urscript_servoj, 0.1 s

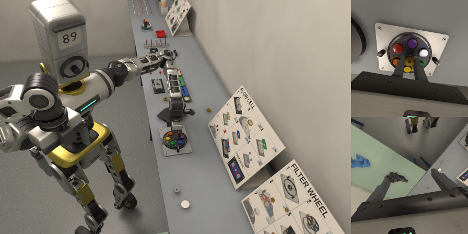R joints 159 47 -119 99 -43 108 -132, 327 -236 1313, 0 0 -100, 0 100 0, 110. L joints 63 79 -85 126 73 -76 -91, 317 313 899, 0 0 -100, 65 -76 0, 23. Torso joints 463. Base. Camera 769 -427 1833, -38 62 -68, 84 55 3
servoj([2.7738, 0.8134, -2.0773, 1.7218, -0.7437, 1.8931, -2.3059]) # right
rq_move(0) # right
servoj([1.1036, 1.3749, -1.4847, 2.1957, 1.2734, -1.3247, -1.5805]) # left
rq_move(201) # left
set_torso([0.463])
set_base([0.000, 0.000, 0.0000])

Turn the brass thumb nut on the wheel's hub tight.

servoj([2.7746, 0.8105, -2.0763, 1.7167, -0.7421, 1.8963, -2.3072]) # right
servoj([1.1804, 1.3774, -1.5633, 2.1974, 1.2830, -1.3134, -2.0221]) # left
rq_move(254) # left
set_torso([0.462])
